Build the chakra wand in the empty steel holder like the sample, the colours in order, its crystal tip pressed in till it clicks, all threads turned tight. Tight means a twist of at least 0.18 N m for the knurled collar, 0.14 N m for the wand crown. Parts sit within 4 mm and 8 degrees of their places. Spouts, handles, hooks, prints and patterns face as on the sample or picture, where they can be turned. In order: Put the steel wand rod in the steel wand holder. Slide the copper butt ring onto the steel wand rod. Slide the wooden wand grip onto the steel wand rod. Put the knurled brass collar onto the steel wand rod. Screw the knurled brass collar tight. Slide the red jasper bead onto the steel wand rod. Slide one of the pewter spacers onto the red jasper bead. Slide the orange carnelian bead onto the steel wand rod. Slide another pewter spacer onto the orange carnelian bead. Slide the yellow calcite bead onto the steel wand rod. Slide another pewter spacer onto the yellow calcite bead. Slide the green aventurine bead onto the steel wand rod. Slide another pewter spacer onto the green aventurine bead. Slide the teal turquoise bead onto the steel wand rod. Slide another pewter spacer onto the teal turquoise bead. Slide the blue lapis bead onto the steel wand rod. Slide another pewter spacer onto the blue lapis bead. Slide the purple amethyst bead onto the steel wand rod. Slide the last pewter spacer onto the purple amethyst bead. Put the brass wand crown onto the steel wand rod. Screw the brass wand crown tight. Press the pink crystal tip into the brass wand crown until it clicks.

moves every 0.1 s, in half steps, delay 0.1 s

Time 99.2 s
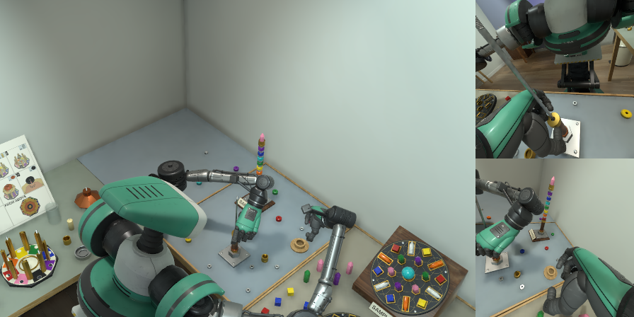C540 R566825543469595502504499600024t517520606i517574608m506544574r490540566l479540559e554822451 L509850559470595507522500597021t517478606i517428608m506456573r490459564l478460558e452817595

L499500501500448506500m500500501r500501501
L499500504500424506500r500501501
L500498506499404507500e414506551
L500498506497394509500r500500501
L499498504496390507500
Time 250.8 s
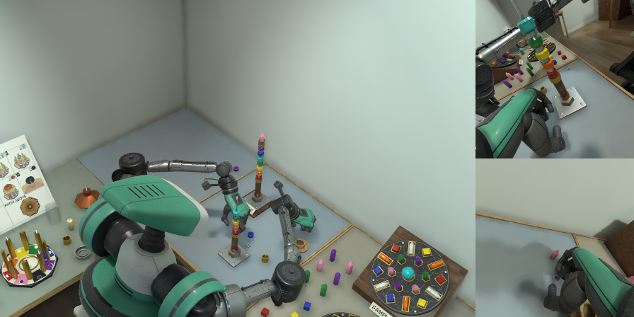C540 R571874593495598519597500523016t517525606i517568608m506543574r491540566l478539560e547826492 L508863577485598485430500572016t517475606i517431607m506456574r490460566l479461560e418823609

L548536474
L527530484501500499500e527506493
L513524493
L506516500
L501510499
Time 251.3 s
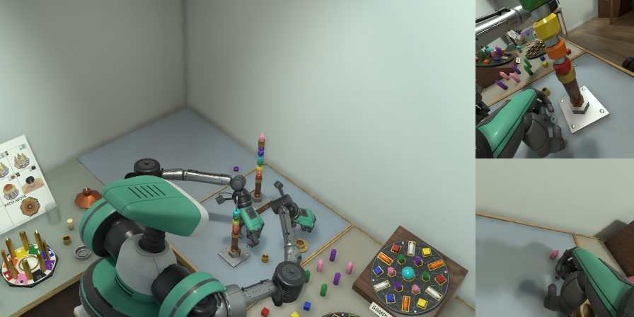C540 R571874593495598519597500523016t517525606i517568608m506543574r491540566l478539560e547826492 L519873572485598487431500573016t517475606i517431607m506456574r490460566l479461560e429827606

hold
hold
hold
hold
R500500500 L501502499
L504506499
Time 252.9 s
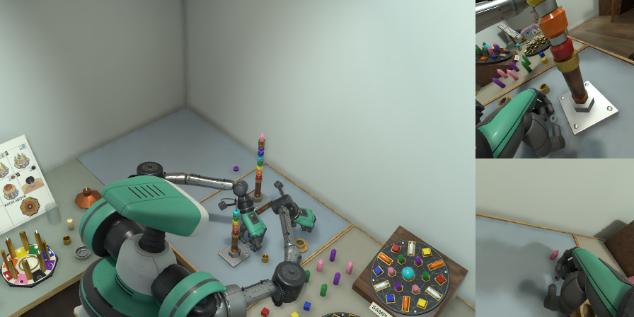C540 R571874593495598519597500523016t517525606i517568608m506543574r491540566l478539560e547826492 L521878571486598488431500573012t517473605i517434607m506456573r490460565l479461559e431829605

Li500502500m500500497r500500497
L499500499t500498500i500502500m500500497r500500497l500500498
Lm500500497l500499498
Lt500498500i500502500m500500497r500499498
Lt500501501i500500501m500500504r500500504l501501503
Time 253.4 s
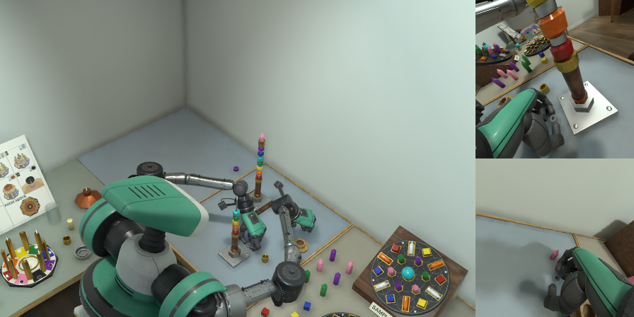C540 R571874593495598519597500523016t517525606i517568608m506543574r491540566l478539560e547826492 L521878571486598488432500573007t517469606i518437607m506456567r490459560l478460554e431829605

Lt500497501i500504501m500500507r500500506l501501505
L500500500t500497501
Lt500496500i500505500
Lt500500499i500501500
Lt501499498i501503498m500500499r500500499l500500499
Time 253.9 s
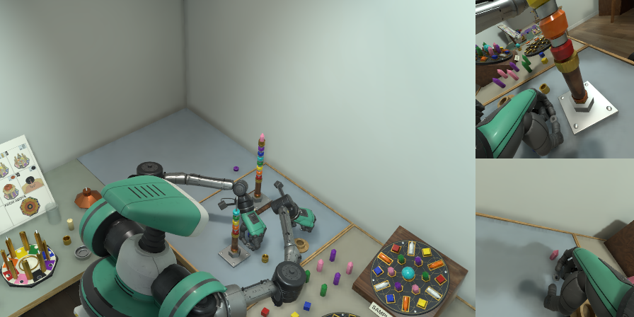C540 R571874593495598519597500523016t517525606i517568608m506543574r491540566l478539560e547826492 L521878571486598488431500573004t517467607i518440608m506456574r490459566l479461559e431829605

Lm500500497r500500497l500500497
Lt500497499i500503498
Li500503499m500500497r500500497
Lm500500497r500500497l500500498
Lm500500497l500499498
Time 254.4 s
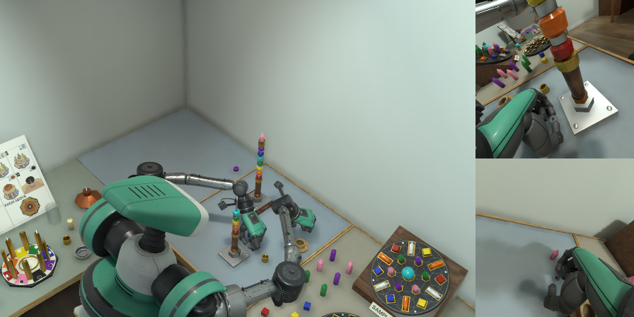C540 R571874593495598519597500523016t517525606i517568608m506543574r491540566l478539560e547826492 L521878571486598488431500573004t518467606i518440608m506456570r490460562l479461556e431829605

Lm500500497r500499497
hold
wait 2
L500498500
L500494500
L496484501
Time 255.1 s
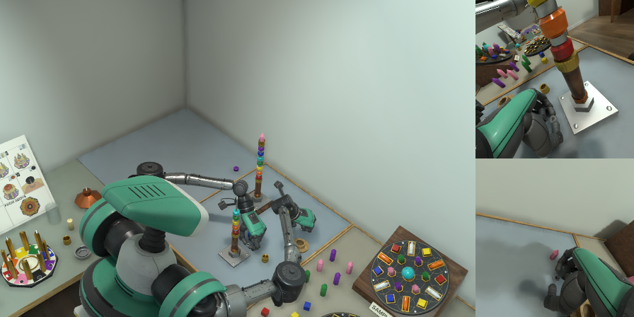C540 R571874593495598519597500523016t517525606i517568608m506543574r491540566l478539560e547826492 L521877571486598488431500573003t517467606i518440608m506456567r490459559l478460555e431829605

L492470506
L478454520499498501500
L462438536499496501500
L454424544497492503500
L452414543496488504500e449464515
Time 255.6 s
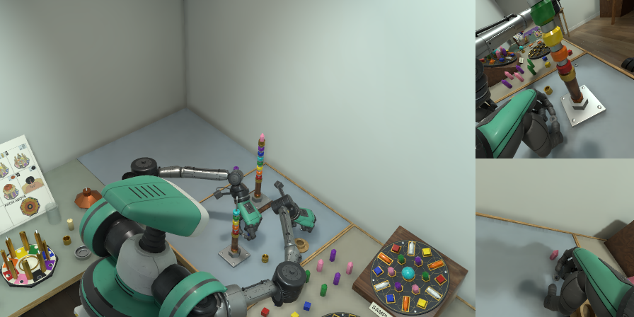C540 R571874593495598519597500523016t517525606i517568608m506543574r491540566l478539560e547826492 L514865577486598486429500571003t517467606i518440608m506456567r490459559l478460555e423824608

L462404533494488506500e462458510
L476396519494490506500e480458506
L489394503496492504500e499460501
L499392493e513458498
L503390483e521454496
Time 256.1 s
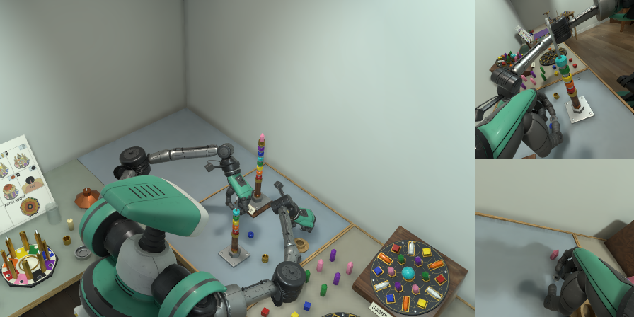C540 R571874593495598519597500523016t517525606i517568608m506543574r491540566l478539560e547826492 L508838581485597481423501564003t517467606i518440608m506456567r490459559l478460555e419813609

L504394476e527456493
L505394469e527456490
L502398460e527452487
L497404449
L492408439
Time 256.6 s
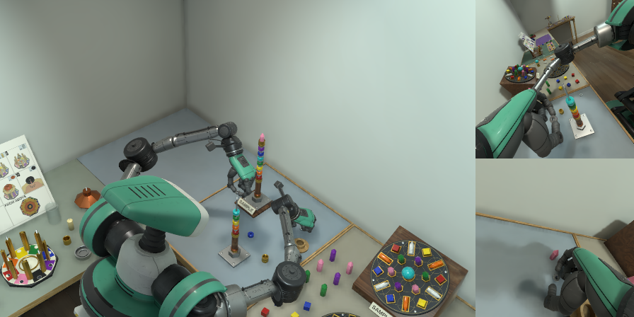C540 R571874593495598519597500523016t517525606i517568608m506543574r491540566l478539560e547826492 L509811572485597481424500564003t517467606i518440608m506456567r490459559l478460555e425801607

L491432441
L492458448
L498484462
L503500475
L504508487
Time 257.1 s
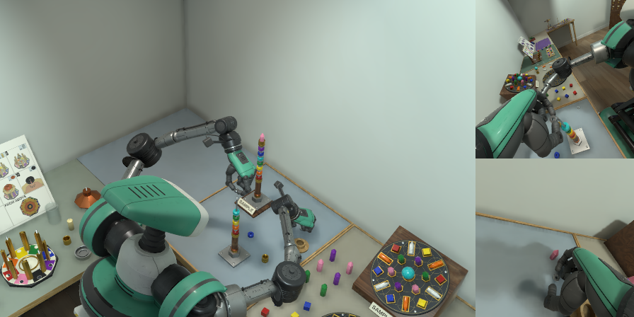C540 R571874593495598519597500523016t517525606i517568608m506543574r491540566l478539560e547826492 L508801560485597481424500564003t517467606i518440608m506456567r490459559l478460555e428796605

L504508493500500500500
hold
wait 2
L499500499
L497502497
L496506496
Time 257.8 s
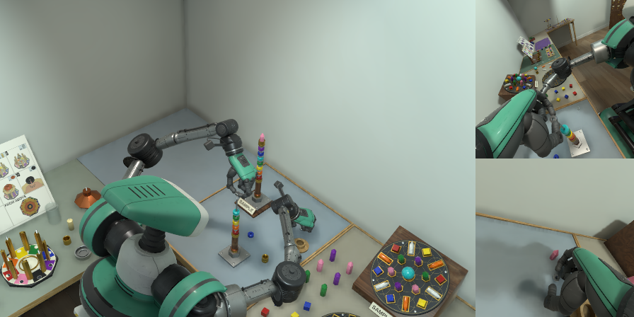C540 R571874593495598519597500523016t517525606i517568608m506543574r491540566l478539560e547826492 L509802559484597481424500564003t517467606i518440608m506456567r490459559l478460555e429797605

L496508496
L499508499e493496501
L500510500e493498501
L500510500
L499510499
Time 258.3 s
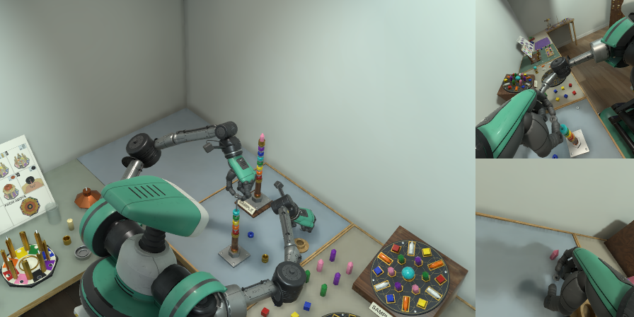C540 R571874593495598519597500523016t517525606i517568608m506543574r491540566l478539560e547826492 L508805559485597481424500564003t517467606i518440608m506456567r490459559l478460555e428797605

L499510499
hold
hold
hold
L499510499
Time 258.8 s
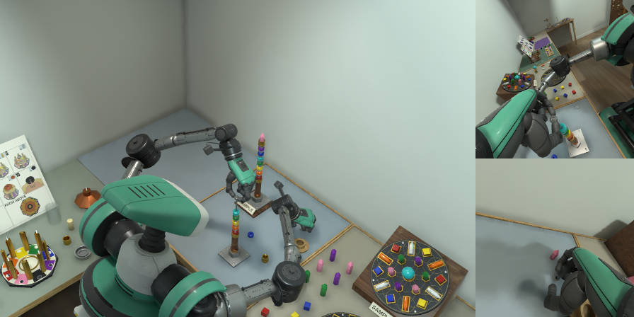C540 R571874593495598519597500523016t517525606i517568608m506543574r491540566l478539560e547826492 L508806558485597481424500564003t517467606i518440608m506456567r490459559l478460555e427798605

L499524499499500501500
L500542500496500504500
L500552500492500506500
L499552501493500504500
L497540500496500504500
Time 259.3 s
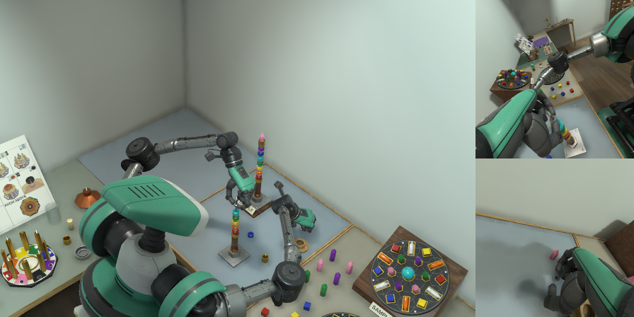C540 R571874593495598519597500523016t517525606i517568608m506543574r491540566l478539560e547826492 L508817558481595477424501564003t517467606i518440608m506456567r490459559l478460555e426804607

L499522499
L501510499t500499500m500500499l500500499
L500504500i500501500
Lt500501500i500499500m500500501l500500501
Lt500501500i500498500m500500501l500500501
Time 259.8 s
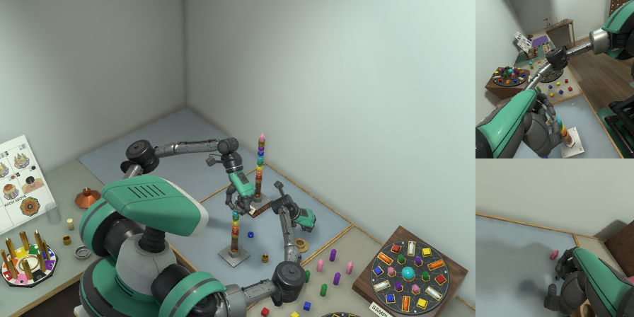C540 R571874593495598519597500523016t517525606i517568608m506543574r491540566l478539560e547826492 L508820558480595476424500564004t517467606i518440608m506456567r490459559l478460554e426806607

Lt500502500i500498500
Lt500503500i500497500
Lt500506500i499494500m500500502r500500502l500500501
Lt500505501m500500504r500500503l500500502
Lt500503500m500500505r500500504
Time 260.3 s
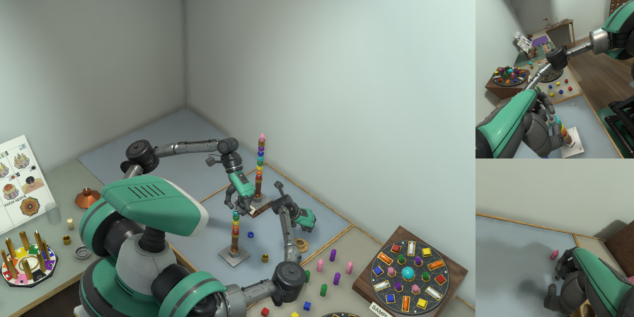C540 R571874593495598519597500523016t517525606i517568608m506543574r491540566l478539560e547826492 L508820558480595476424500564011t517472606i518435608m506456568r490459560l478460555e426806607

Lm500500504r499500503l500500502
Lm500500503
Lr500500502l500500502
L500498500t500503500i500498499l501500501
L504498504t499504500i499496499
L510500513r500501501l501501501e504494499
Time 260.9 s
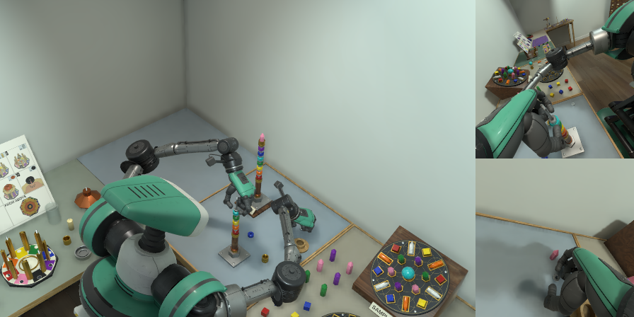C540 R571874593495598519597500523016t517525606i517568608m506543574r491540566l478539560e547826492 L508820559480595476424500564017t517476606i517431607m506457574r490459565l478460558e426806607

L521502527500496500500i500498500e508492497
L529506539500494500500r500501501
L526518548500492500500
L517534551500490500500
L500552548501486499500
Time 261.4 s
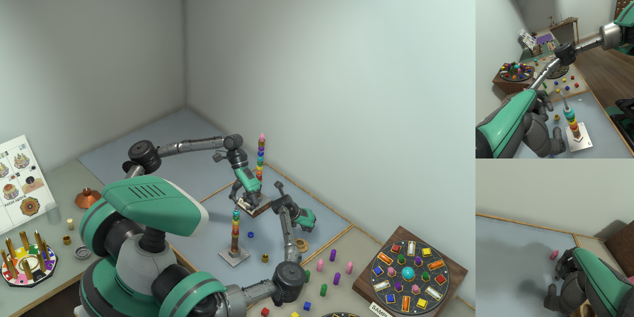C540 R571874593495598519597500523016t517525606i517568608m506543574r491540566l478539560e547826492 L514824569481595475420500560020t516478606i517429607m506457574r490460566l479461559e427807607

L488568541501484499500
L481580534500484500500e451532513
L482586530500484500500e451530510
L492592526500486500500e463532506
L506590523500488500500
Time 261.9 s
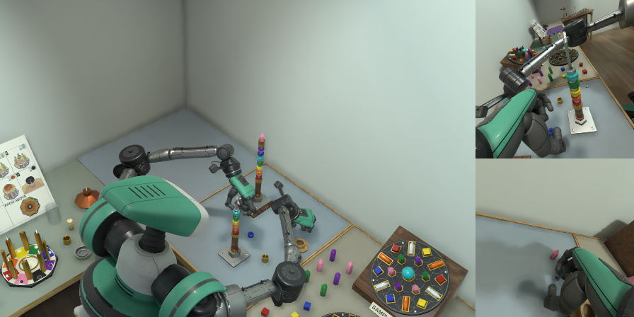C540 R571874593495598519597500523016t517525606i517568608m506543574r491540566l478539560e547826492 L511843577485595473413500549020t516478606i517429607m506457574r490460566l479461559e418814610

L527586518500492500500
L541582515
L543576511
L537566508
L524552504e521516493
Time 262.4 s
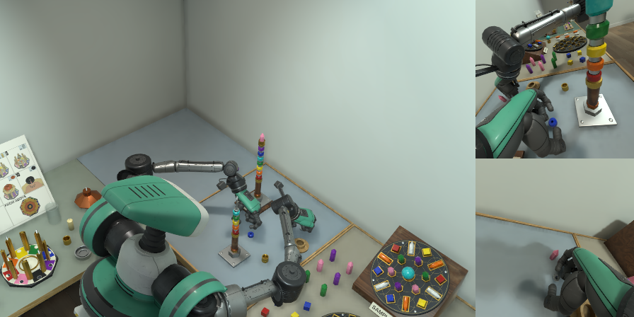C540 R571874593495598519597500523016t517525606i517568608m506543574r491540566l478539560e547826492 L520866582486595472411500545020t516478606i517429607m506457574r490460566l479461559e423824608

L511540500
L503524500
L500512500
hold
L500500500
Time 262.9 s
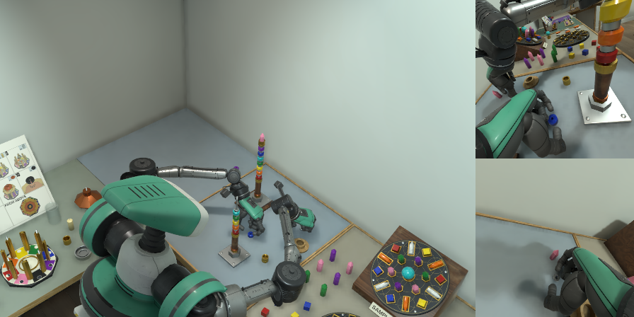C540 R571874593495598519597500523016t517525606i517568608m506543574r491540566l478539560e547826492 L521872582486595472411500545020t516478606i517429607m506457574r490460566l479461559e424826607

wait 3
L501500499
L504504499
L506506500
L507508501
L507508501500498500500
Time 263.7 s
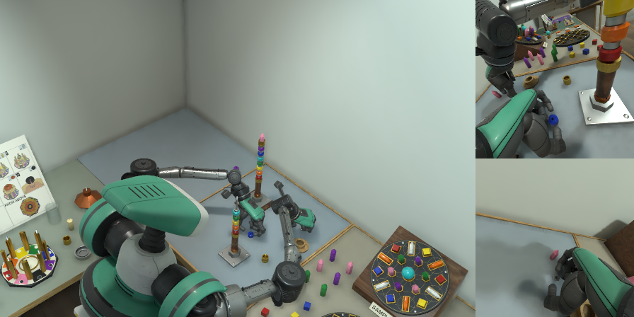C540 R571874593495598519597500523016t517525606i517568608m506543574r491540566l478539560e547826492 L522873582486595472411500545020t516478606i517429607m506457574r490460566l479461559e425827607

L507508501
L506508500
L503508500t500497499i500503499m500500499r500500498l500500499
L500510500t500498500i500502500m500500501r499500500l500500501
L500510500i500501500m499500500l501500500
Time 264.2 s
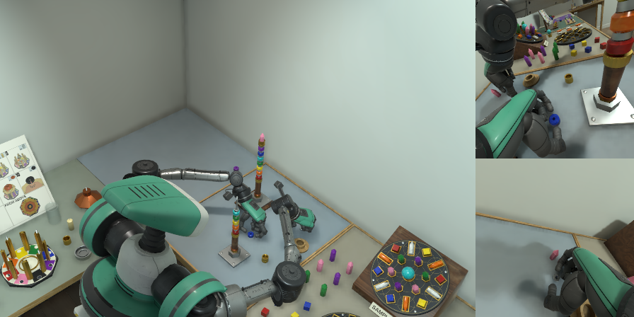C540 R571874593495598519597500523016t517525606i517568608m506543574r491540566l478539560e547826492 L524876583486595472411500545018t516476606i517430607m506457574r490460565l479461559e427828607

L500508500t500498500i500502500m500500498r500500498l500500498
Lt500501500i500500501m500499500r501500500l501500500
Lt500498500i500503500m500500499r500500499l500500499
Lt501500500i500500501m500500502r500500502l500500501
Lt500498500i500502499m500501500r500500501
Lt501496500i501505500m500500501l500500501
hold
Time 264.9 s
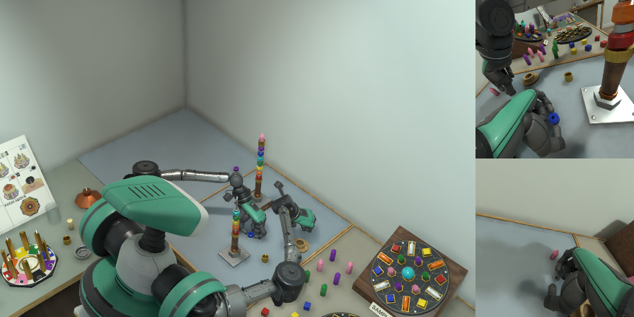C540 R571874593495598519597500523016t517525606i517568608m506543574r491540566l478539560e547826492 L524877583486595472411500545014t517474606i517432607m506457574r490460566l478461559e427828606

Lt501496500
Li500505500
Lt500501500i500501500
Lt499500499i500503498m500500498r500499498l500500498
Lm500500497r500500497l501500497
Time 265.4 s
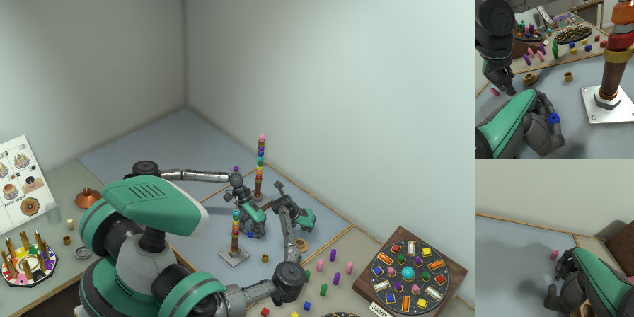C540 R571874593495598519597500523016t517525606i517568608m506543574r491540566l478539560e547826492 L524877583486595472411500545010t518472606i518437608m506456574r490460566l478461559e427828606

Lt500496499i500504499m500500497
Lm500500497r500500497l501499497
Lm500500497r500500497
Lt500498499m500500497
Lm500500497r500499498l500499498
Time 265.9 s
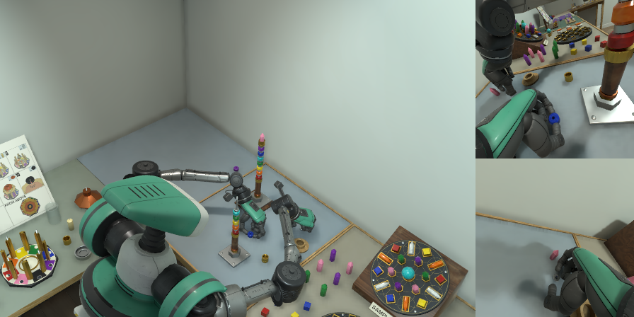C540 R571874593495598519597500523016t517525606i517568608m506543574r491540566l478539560e547826492 L524877583486595472411500545008t518470606i518438608m506456569r490460561l479460555e427828606

hold
hold
L499496499
L499494499
L497482500
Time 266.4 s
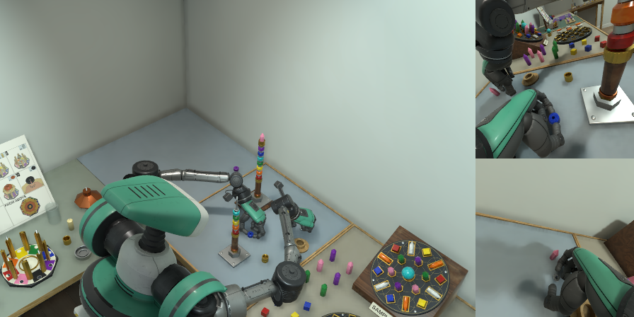C540 R571874593495598519597500523016t517525606i517568608m506543574r491540566l478539560e547826492 L524877583486595472411500545008t518470606i518438608m506456567r490459560l479459554e427828606

L492464500
L477444500
L463426500e463464515
L452412500e455458515
L446406501e452460512
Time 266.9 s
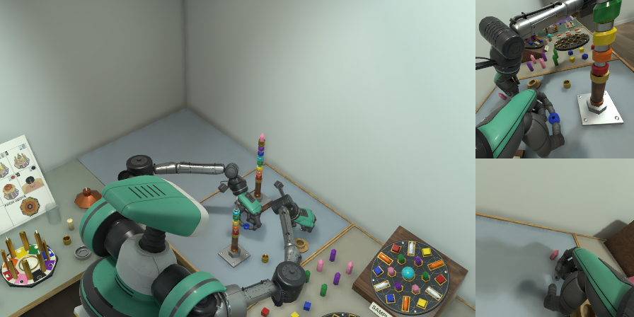C540 R571874593495598519597500523016t517525606i517568608m506543574r491540566l478539560e547826492 L517862583486595473410500544008t518470606i518438608m506456567r491459560l479459554e420822609

L448400499
L453400499
L465396499500502500500
L475394497500506500500e496460499
L484392490499510501500e514456497
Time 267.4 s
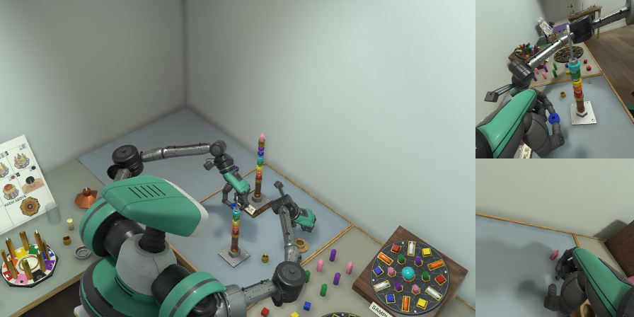C540 R571874593495598519597500523016t517525606i517568608m506543574r491540566l478539560e547826492 L506835583487595473411501546008t518470606i518438608m506456567r490459560l479459554e412812610

L491390483500512503500e528456494
L498396473500516503500e540458491
L504396459500518500500
L506408442500518500500
L506420428500518500500
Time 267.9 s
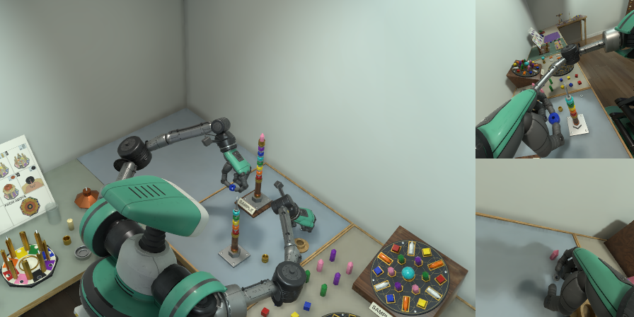C540 R571874593495598519597500523016t517525606i517568608m506543574r491540566l478539560e547826492 L505808574483595475418500557008t518470606i518438608m506456567r491459560l479459554e422801608

L508442426500514500500
L509468436500510500500
L509490453e521484490
L510504470499504501500
L507508484
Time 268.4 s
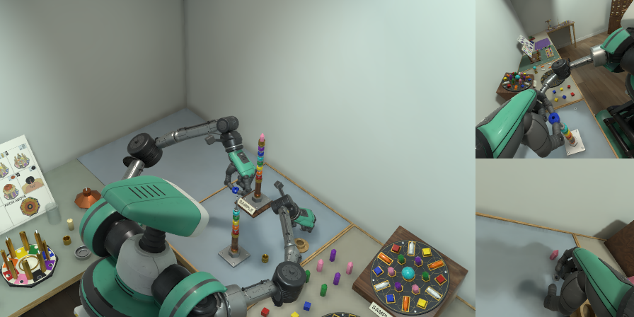C540 R571874593495598519597500523016t517525606i517568608m506543574r491540566l478539560e547826492 L508801559480595477423499564008t518470606i518438608m506456567r491459560l479459554e430796604

L504508493t499499499i501504497r499499499
hold
hold
hold
hold
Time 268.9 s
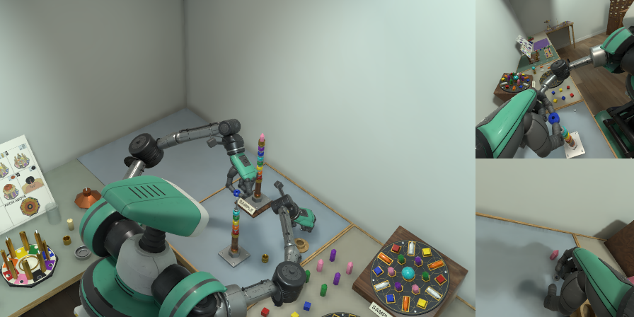C540 R571874593495598519597500523016t517525606i517568608m506543574r491540566l478539560e547826492 L508802559480595477424500565008t517470606i518437608m506456567r490458559l479459553e430796604

R501502499 L500502500
R503504497 L500506500
R506506497 L500508500
R506508497 L500508500
R507508496 L500508500
R506508494 L499508499
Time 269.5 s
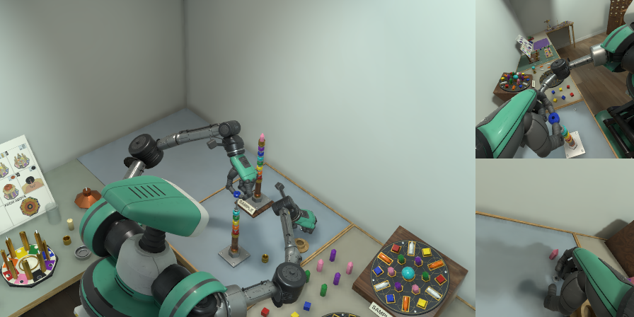C540 R572876592495598519597500523016t517525606i517568608m506543574r491540566l478539560e547827491 L508804559480595477424500565008t517470606i518437608m506456567r490458559l479459553e430797605

R504508496t500501500i500499500 L500508497
R501508499t500503499i500497499m500500499r500500498l501500498 L500508497
R501508499t500502500i500498500m500500501r499500500l501500500 L500506500
R500510500i500498500m500500501
R500510500t500503500i500497499m500500498r500500498l500500498
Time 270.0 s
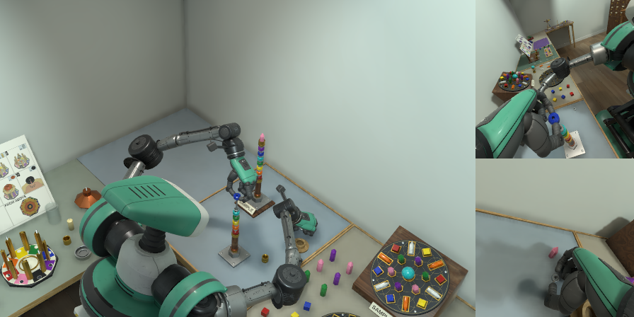C540 R573878592495598519597500523012t517527606i518565607m506543574r490540566l479539559e547828491 L509806559480595477424500565008t517470606i518437607m506456567r490458559l479459553e430798605

R499498499r500500497
R500498500m500500497
Rt500502500m500500497r500500497l501500498
Ri500499500m500500497r500500497l501501498
Rt500502500m500500497l500501498
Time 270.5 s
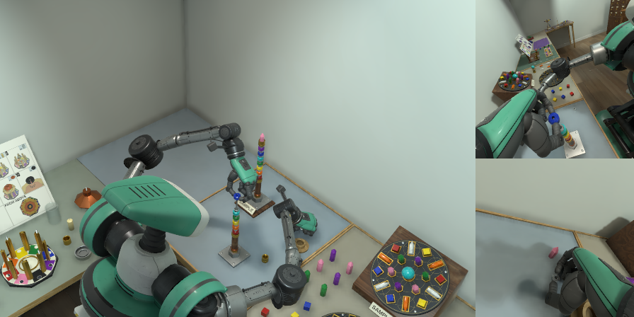C540 R573878592495598519597500523008t517531606i518563607m507543569r490540561l479540556e547828491 L509806559480595477424500565008t517470606i518437607m506456567r490458559l479459553e430798605

Rm500500497r500501498l500501498
Rt500502500i500498501m500500506r500500505l500499504 L500502500
R499500499t500504500i500496501r500500506l500499505 L500512500
Rt500504501 L499524499
R500500500t500501500i500500501 L499538499
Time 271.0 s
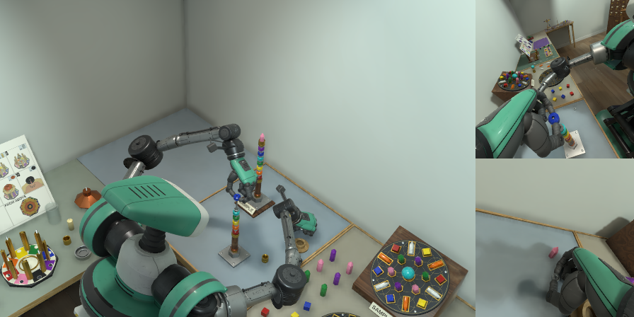C540 R573878592495598519597500523004t517533606i518561608m507543574r490540566l478539559e547828490 L508808559480595477424499565008t517470606i518437607m506456567r490458559l479459553e429800605

Ri500498499m500500499r500500499l500500499 L500544500
R500502500t500501498m500500497r500500497l501500497 L500542500
Rt501503498i501496498 L500530500
Rt500503499m500500497r500500497l501500497 L499518499
Rm500500497r500500497 Lt500499500i501503499
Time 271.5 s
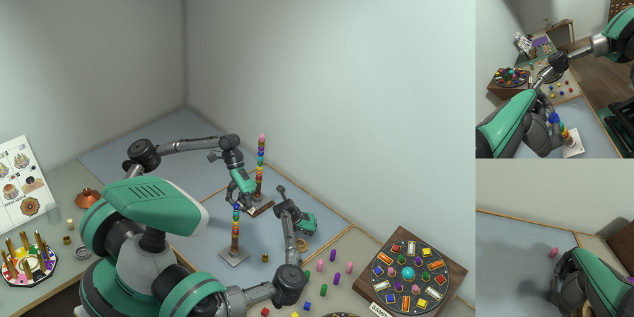C540 R573878592495598519597500523003t518533606i518560608m507543571r490540563l479539557e547828491 L509817559480595477424499565008t517470606i518437607m506456567r490458559l479459553e427805607

Rm500500497l500500498 L500502500t500499500i500501500
Rm500500497r500501498l500501498 L500500500t500501500i500499500
Lt500502500i500498500
Lt500503500
Rm500501499r499501499 Lt500503500i500498500
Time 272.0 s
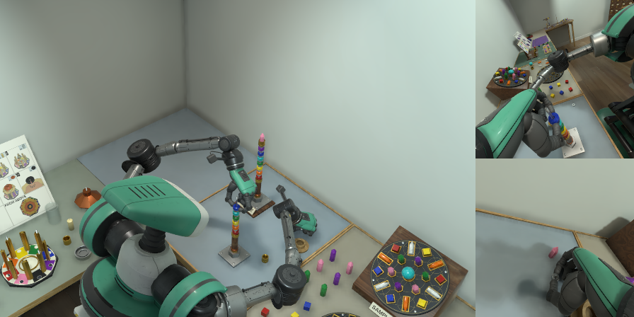C540 R573878592495598519597500523003t518533606i518560608m507543567r490541560l479540554e547828491 L508818559480595477424499565011t517472606i518435608m506456567r490458559l479459553e427805607

Lt499505500i499494500m500500502r500500502l500501501
Lm500500504r500500503l500501504
Lm500500506r500499503l500501504
Lm500500505r500500502l501501504
Lr500500502
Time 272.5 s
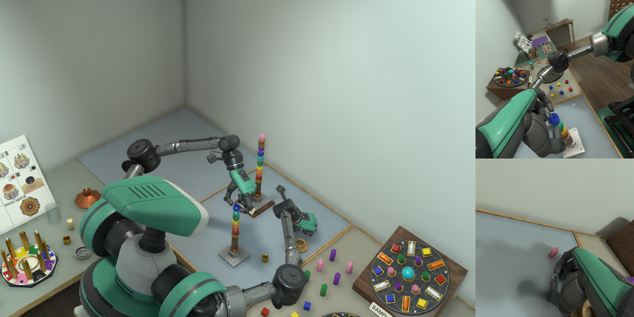C540 R573878592495598519597500523004t518533606i518560608m507544567r490542559l479540554e547828491 L508818559480595477424499565019t516477606i517430608m506457572r490458562l478460557e427805607

Lm500500502l500500502
L501498501t500501500i499499500r500500502l500500501
L506498508500498500500l500500501
L513500518500494500500i500499500r500501501
R500496500 L520500537500488500500r500501501e497494500
R499490499500498500500 L520500556500482500500e490492502
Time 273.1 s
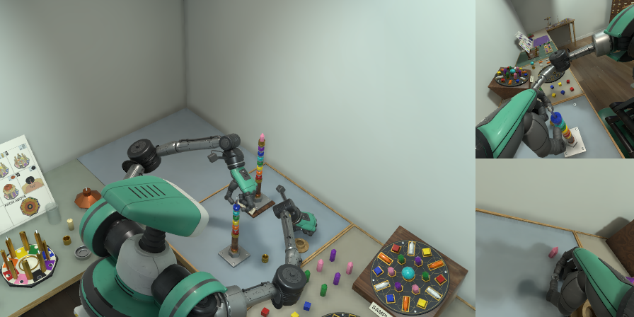C540 R573878592495598519597500523004t518533606i518560608m507544567r490542559l479540554e547828491 L510817561480595476422500562020t516478606i517429608m506457574r490459565l478461560e428804607

R496472493500492500500t500502499i500498499 L512498582500474500500r500501501
R490454485500484500500 L498500596501468499500
R481436470500476500500m500500501r500500501 L484508596501464499500
R476424459501468501500l500500501 L477514589500462500500
R473424454501464501500 L474520581501462501500e438508509
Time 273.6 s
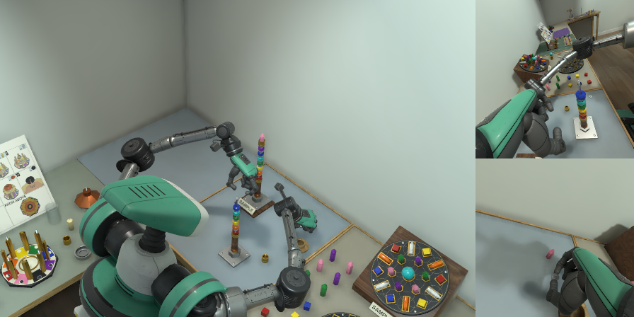C540 R570867587493598518593500536004t518533606i518560608m507544567r490541560l479540554e552824482 L511818583488595471408500540020t516478606i517428608m506457574r490460566l478461560e417806609

R473430456501462501500e522472438 L475524577501462501500e439506505
R473436459500460500500 L477528572500462500500e443508503
R474438461500460500500 L479530570501462499500
R474444461500460503500i500497499 L482534567503462500500
R476444462500460503500r500500499l501500499 L486532562501462501500
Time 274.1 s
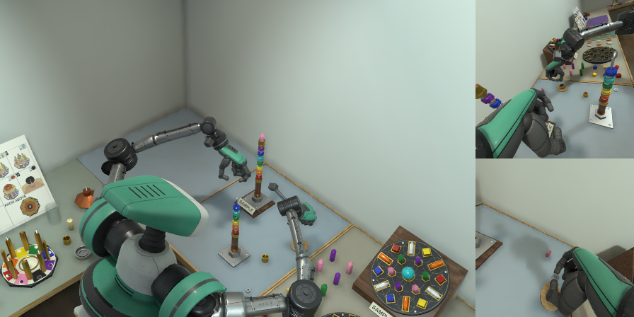C540 R564852577488598516578499563004t518533606i518560608m507544567r490541560l478540555e555819469 L506825601497595469400500509020t516478606i517428608m506457574r490460566l478461560e405807610

R476446465500460503500m500500499 L488534561500462500500
R476448468501460501500t501503499 L489534562500462500500
R476450468501460501500i501497498 L491534561500462500500
R474450469500460503500 L494534561501462501500
R474450469500462503500 L496536561503462500500
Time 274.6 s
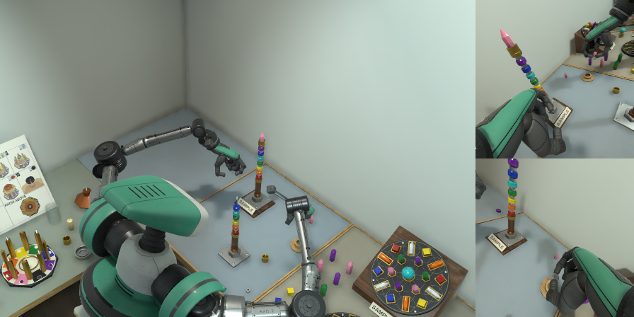C540 R556837567482598510547499588003t518534606i518560608m507544567r490541560l479540554e556816459 L503834619509595470404500472020t516478606i517428608m506457574r490460566l478461560e395811609

R474450472499462501500 L498536562501462499500
R471450475499460501500 L498534562500462500500e493500499
R469448478500460503500 L502534564500462500500e500498500
R464448479501462501500 L505534564503462500500
R462450482499462501500e499482513 L506538565501462501500
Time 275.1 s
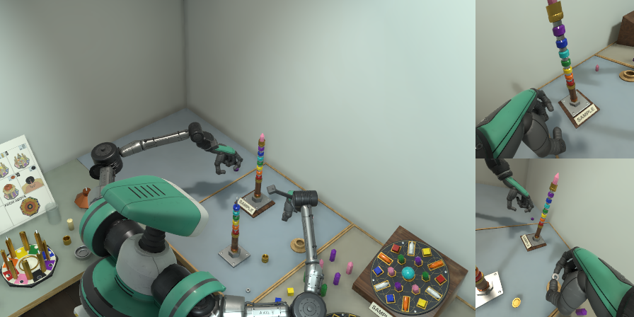C540 R548824560478598503514500599003t518534606i519560607m507544567r490541560l479540554e556813459 L503844636518595475419500441020t516478606i517428608m506457574r490460566l478461560e395812609

R457452489499460501500 L509536568500462500500
R452452492500460503500 L511538569500462500500
R446456495500462503500 L513542572503460500500
R442458496499462501500 L516546575503460500500
R436458496499460501500 L518552579500462500500
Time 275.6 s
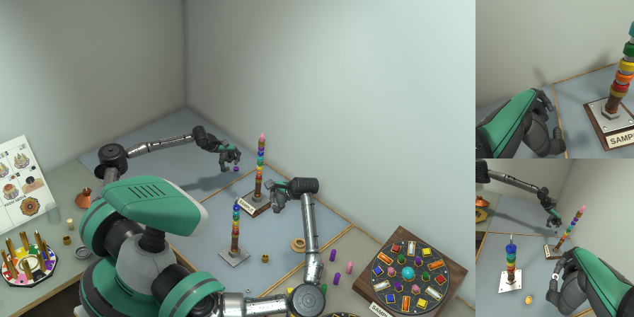C540 R536812557478597495479500598003t518534606i519560607m507544567r490541560l479540554e556809467 L506854655526595483445500417020t516478606i517428608m506457574r490460566l478461560e402814610

R429460498500460503500 L518556579500464500500
R421460498501462501500 L516556566501470501500
R418464498500464500500e488478544 L513552549503476500500e547512498
R422476499499470501500e488480538 L509542528503484500500
R435488503499478501500 L506528514501492499500
